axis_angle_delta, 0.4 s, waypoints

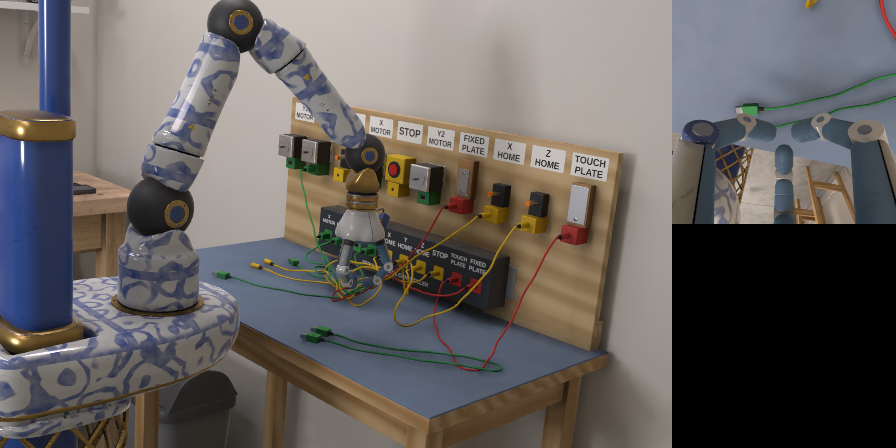R 399 -147 106, -1 -4 -100, -23 -97 4, 17, tips 0 -17 133, 15 8 133, -14 8 133. Base. Camera -689 -1252 582, 66 71 -23, 74 -67 7

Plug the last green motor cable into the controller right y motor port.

position: -3.3 1.2 -3.9; rotation: 0.08 -0.03 -1.00 18.4; thumb: 0.0 0.0 0.0; index: 0.0 0.0 0.0; middle: 0.0 0.0 0.0
base: 0.0 0.0 0.0
